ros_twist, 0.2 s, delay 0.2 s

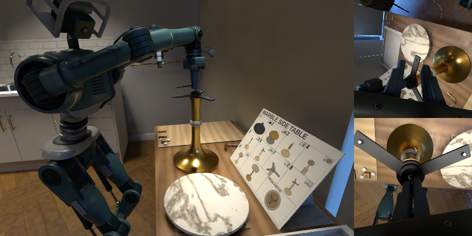R 501 72 388, 2 -3 -100, 49 -87 4, 5. L 339 153 484, 13 -70 -70, -11 69 -71, 26. Base. Camera 496 -785 559, -8 93 -35, 100 8 -4

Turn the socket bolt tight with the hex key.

right_twist: {linear: {x: 0.007, y: -0.001, z: 0.000}, angular: {x: -0.05, y: 0.06, z: 2.24}}
right_gripper: {position: 0.000}
left_twist: {linear: {x: 0.000, y: 0.000, z: 0.000}, angular: {x: 0.00, y: 0.00, z: 0.00}}
left_gripper: {position: 0.026}
cmd_vel: {linear: {x: 0.000, y: 0.000}, angular: {z: 0.00}}
